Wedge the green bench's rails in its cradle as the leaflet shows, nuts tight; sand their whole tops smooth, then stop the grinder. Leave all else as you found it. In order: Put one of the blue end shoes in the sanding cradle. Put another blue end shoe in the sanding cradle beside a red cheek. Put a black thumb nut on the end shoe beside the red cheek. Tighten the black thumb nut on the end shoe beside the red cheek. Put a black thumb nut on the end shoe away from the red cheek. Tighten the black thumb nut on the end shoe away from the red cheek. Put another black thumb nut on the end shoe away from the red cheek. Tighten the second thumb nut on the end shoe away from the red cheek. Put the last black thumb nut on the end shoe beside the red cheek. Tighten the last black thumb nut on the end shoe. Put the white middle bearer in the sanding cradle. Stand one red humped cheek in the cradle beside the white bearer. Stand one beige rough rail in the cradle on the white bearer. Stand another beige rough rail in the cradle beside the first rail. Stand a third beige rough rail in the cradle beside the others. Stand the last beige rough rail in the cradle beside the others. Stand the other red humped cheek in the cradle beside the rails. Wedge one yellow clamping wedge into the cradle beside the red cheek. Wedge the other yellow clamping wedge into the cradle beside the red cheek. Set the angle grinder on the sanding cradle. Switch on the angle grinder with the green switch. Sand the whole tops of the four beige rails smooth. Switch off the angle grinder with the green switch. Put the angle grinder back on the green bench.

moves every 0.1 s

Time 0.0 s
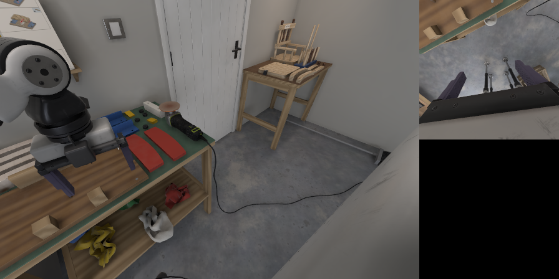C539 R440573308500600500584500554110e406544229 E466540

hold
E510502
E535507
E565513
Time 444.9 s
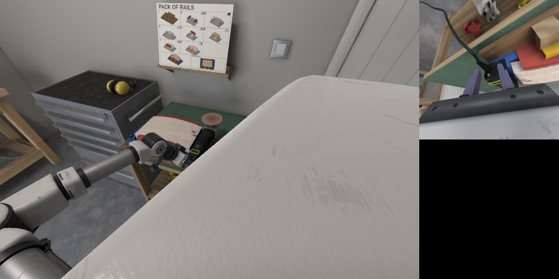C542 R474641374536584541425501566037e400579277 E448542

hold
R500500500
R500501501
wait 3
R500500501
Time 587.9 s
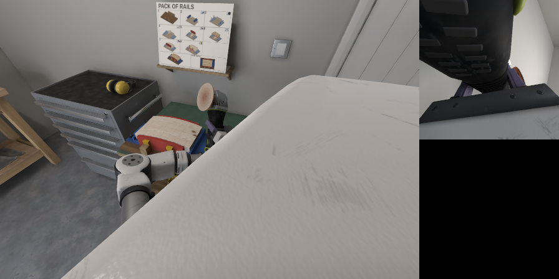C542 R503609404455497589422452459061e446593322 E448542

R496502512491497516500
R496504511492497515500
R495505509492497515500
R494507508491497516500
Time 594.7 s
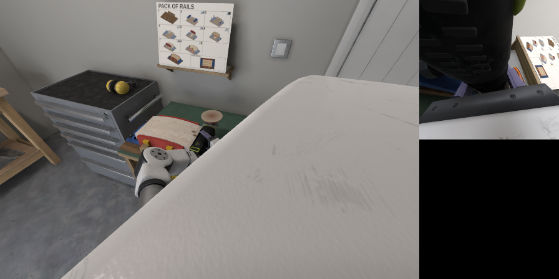C542 R489641416442501581498400500061e458593327 E448542

R501499499
R501501500501499501500
R500501500501499501500
R500501499
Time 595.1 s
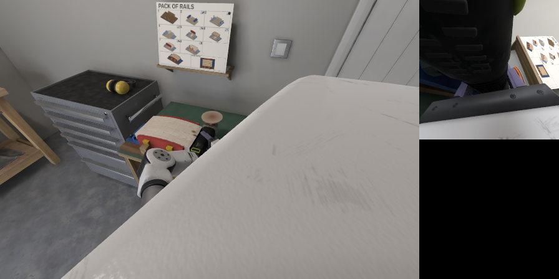C542 R489643416441500581500400500061e460594327 E448542

R500500499
R500500499
R500500499
R500501499
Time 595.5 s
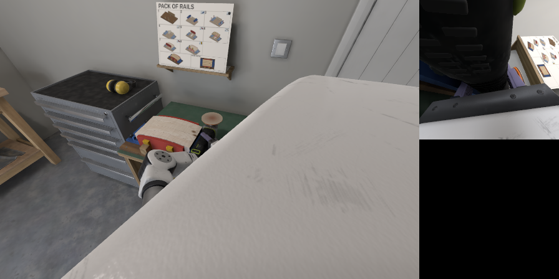C542 R489645416441500581500400500061e460595327 E448542

R500500500
R500501500
R500497500
hold
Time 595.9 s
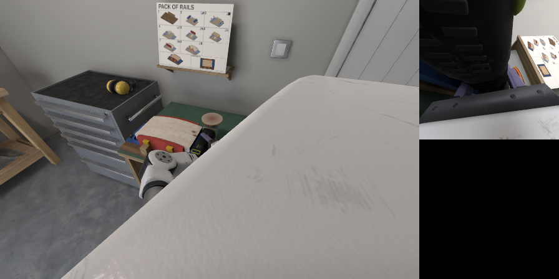C542 R489645416441500581500400500061e460596327 E448542

hold
hold
hold
hold
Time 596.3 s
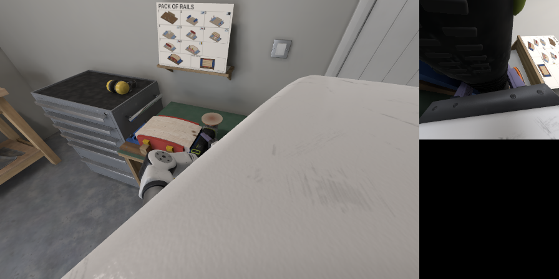C542 R489645416441500581500400500061e460596327 E448542

hold
hold
hold
hold
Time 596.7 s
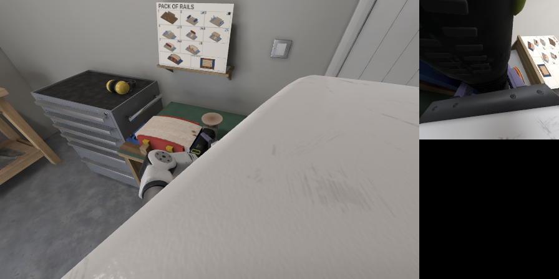C542 R489645416441500581500400500061e460596327 E448542

hold
hold
hold
hold
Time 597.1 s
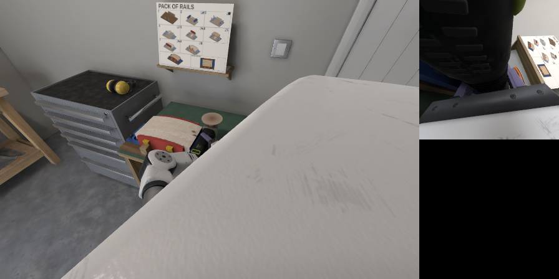C542 R489645416441500581500400500061e460596327 E448542

hold
hold
hold
hold
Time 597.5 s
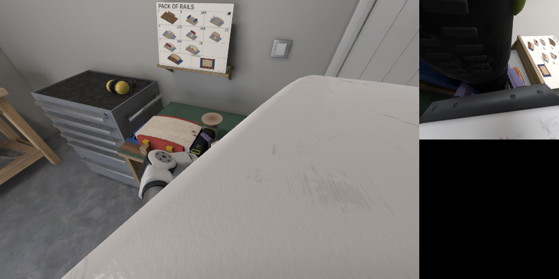C542 R489645416441500581500400500061e460596327 E448542

hold
hold
hold
hold
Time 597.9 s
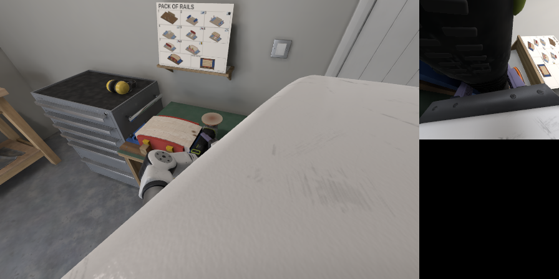C542 R489645416441500581500400500061e460596327 E448542

hold
hold
hold
hold
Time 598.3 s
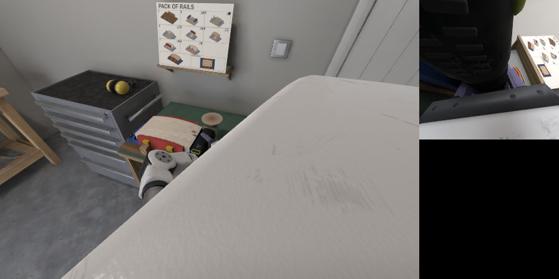C542 R489645416441500581500400500061e460596327 E448542

hold
hold
hold
hold
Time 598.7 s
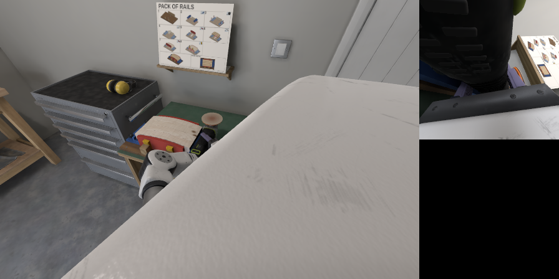C542 R489645416441500581500400500061e460596327 E448542

hold
hold
hold
hold
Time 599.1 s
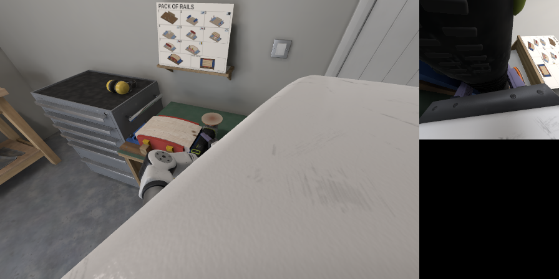C542 R489645416441500581500400500061e460596327 E448542

R500499499500500500510
hold
hold
hold
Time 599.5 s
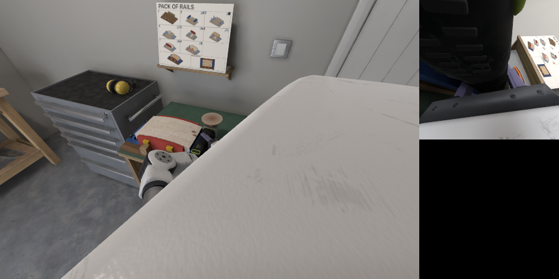C542 R489645416441500581500400500064e460596327 E448542

hold
hold
hold
R503501496
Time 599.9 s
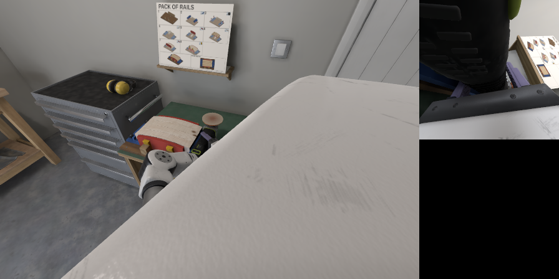C542 R489645416441500581500400500071e460596327 E448542

R506500492
R510500487
R513500483
R515500480
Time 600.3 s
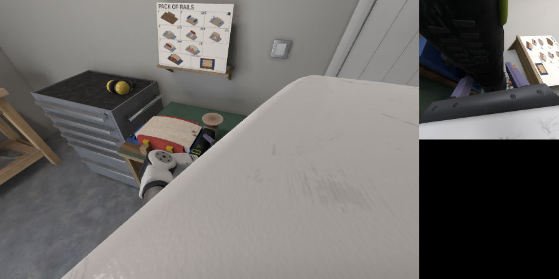C542 R493645411441500581500400500071e461596327 E448542

R516500478
R517500478
R516499479500500500500
R513492482
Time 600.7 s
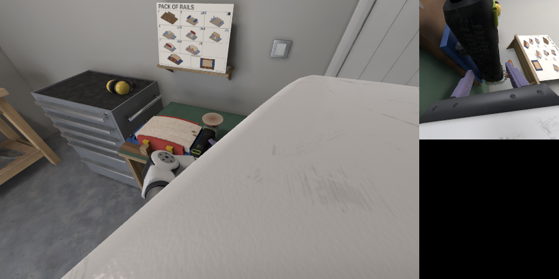C542 R500645401441500581500400500071e462597328 E448542

R511485486
R508478491500500499500
R505476495
R501484498
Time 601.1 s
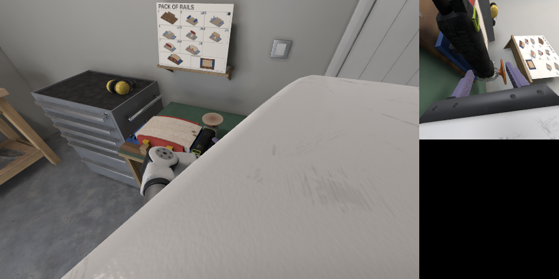C542 R504636397442501581499400500071e461592328 E448542

R500494500
hold
hold
hold
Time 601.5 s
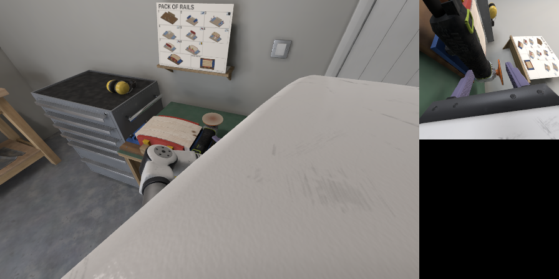C542 R504635397441501581499400500071e461591328 E448542

hold
hold
hold
hold
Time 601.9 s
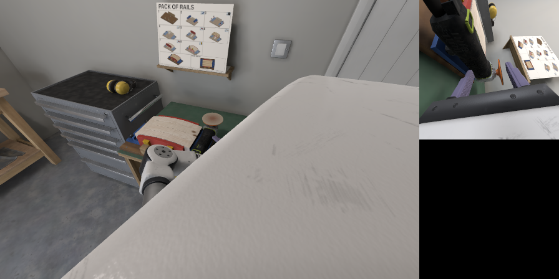C542 R504635397441500581499400500071e461591328 E448542

hold
hold
R501499502501502498500
R503497506503504495500
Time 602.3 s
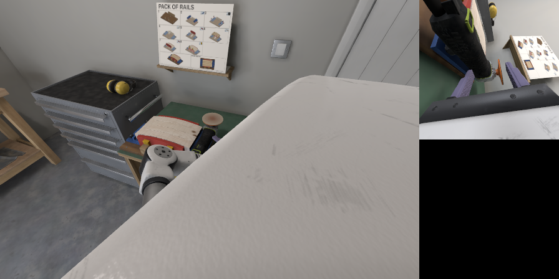C542 R504635397442501581499400500071e461591328 E448542

R504495509505506492500
R507493512508509489500
R509489515510512485500
R511485517511515482500
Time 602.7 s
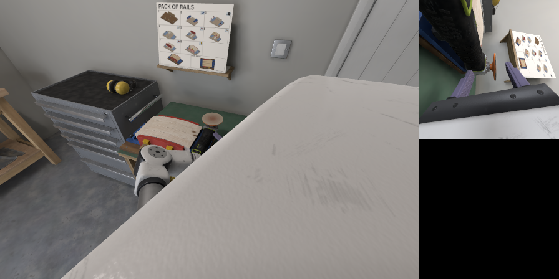C542 R506632401451500587484402491071e457591327 E448542

R514482518512518479500e480492494
R518478517513521477500e479491493
R521474514513523475500e476492491
R523470510512526474500e474493489
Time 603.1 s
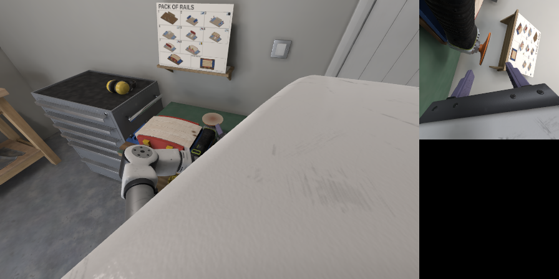C542 R514622409481494598445418484071e448588324 E448542

R525467505510529474500e472493487
R527465498507531475500e471493485
R527466490504533476500e470491483
R527468482502534478500e469490481
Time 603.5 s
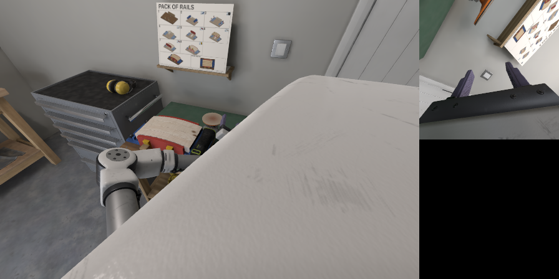C542 R526607409521483596416446509071e436584318 E448542

R525472474498534482500e471491480
R522478468494534486500e471491478
R518486463490533491500
R513496459487531496500e472491475
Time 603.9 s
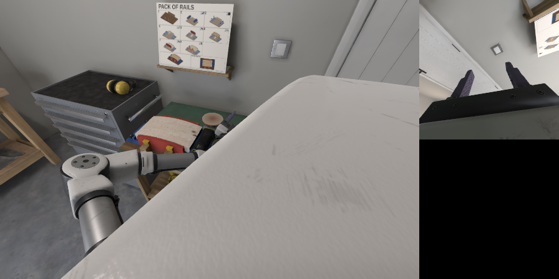C542 R535598395561482577422468554071e423581309 E448542

R506504458484527500500e473491474
R499513459481522505500e474492472
R491520461479517509500e477492472
R484526465479511512500e480493473
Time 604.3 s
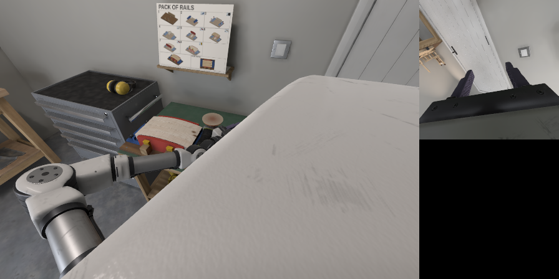C542 R535603378583504555446483583071e413576298 E448542

R477529471479506514500e480495472
R470530476479501515500e484495474
R465530480481496516500e485495474
R461528486483492516500e487495476
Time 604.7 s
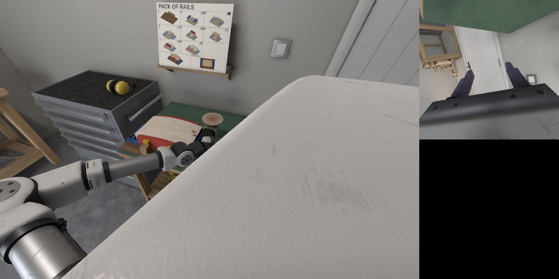C542 R524614368582534547451497587071e405573286 E448542

R460525489485490514500e489495478
R460521492487488513500e492494481
R462516494490488512500e492494482
R465512496492488510500e494496485
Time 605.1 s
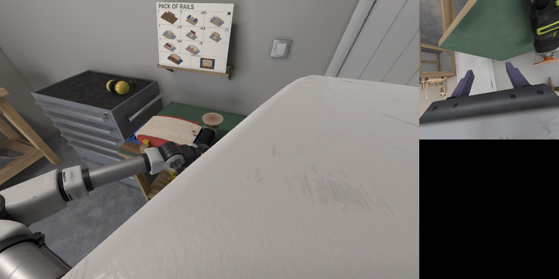C542 R505624363562561549436502577071e401571277 E448542

R470509497494489508500e495496487
R476507498496491506500e497497490
R483504499498494505500e498497494
R490501499499496503500
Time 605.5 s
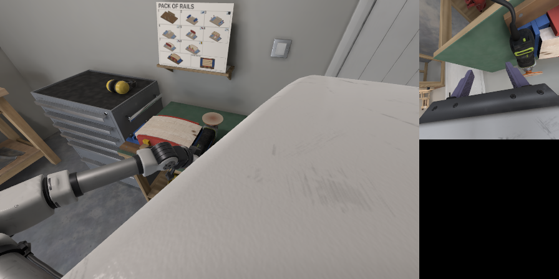C542 R494627362548570553426500567071e399570272 E448542

hold
hold
hold
hold
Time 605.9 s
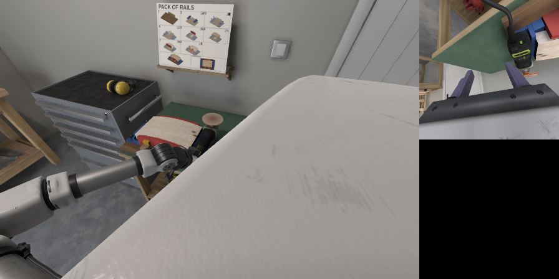C542 R493628362547570553425500566071e399570272 E448542

R500500500
hold
hold
hold
